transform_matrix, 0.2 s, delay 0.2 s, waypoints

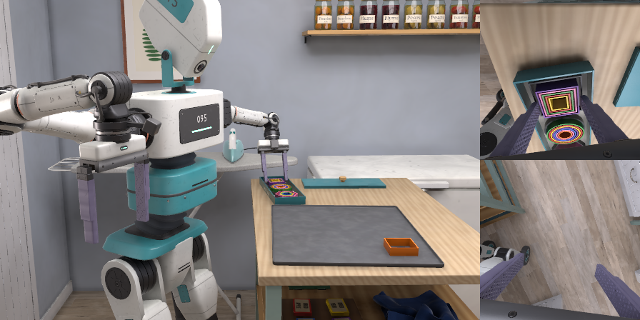R 307 -522 1096, 0 0 -100, 0 -100 0, 128. L 61 669 895, 28 -36 -89, 79 61 0, 74. Base. Camera 975 -1213 1418, -49 85 -21, 87 50 -1
right matrix: 1.000 0.000 0.000 0.307 0.000 -1.000 0.000 -0.522 0.000 0.000 -1.000 1.096; gripper: 0.128
left matrix: -0.543 0.792 0.278 0.061 0.707 0.610 -0.357 0.669 -0.452 0.003 -0.892 0.895; gripper: 0.074
base: 0.000 0.000 0.000

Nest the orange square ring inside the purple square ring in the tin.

right matrix: 1.000 0.000 0.000 0.308 0.000 -1.000 0.000 -0.521 0.000 0.000 -1.000 1.096
left matrix: -0.541 0.795 0.273 0.071 0.710 0.606 -0.359 0.661 -0.451 0.000 -0.893 0.927
base: -0.001 0.000 0.000
